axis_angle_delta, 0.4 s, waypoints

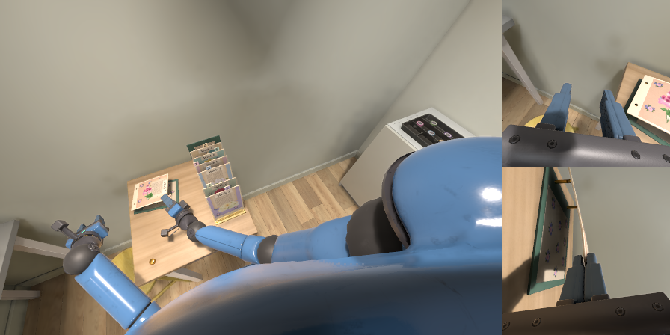R 547 200 867, 88 46 -10, 2 19 98, 6. L 499 442 938, 76 32 -56, 35 -94 -5, 42. Base. Camera 96 -25 1620, 52 -20 -83, -36 -93 0

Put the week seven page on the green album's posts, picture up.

right position: -0.1 -0.1 -0.2; gripper: 0.0
left position: 0.0 0.0 0.0
base: 0.0 0.0 0.0
